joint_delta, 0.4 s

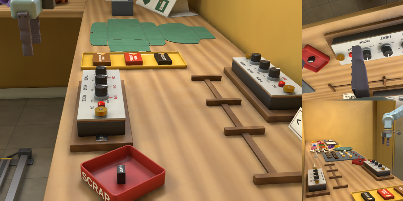R joints 1 6 -6 115 -18 70 -26, 435 -44 201, 1 0 -100, 2 100 0, 72. Torso joints 431. Camera 571 -777 398, 12 90 -42, 99 -12 3

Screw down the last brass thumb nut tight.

R501499501500499505483500
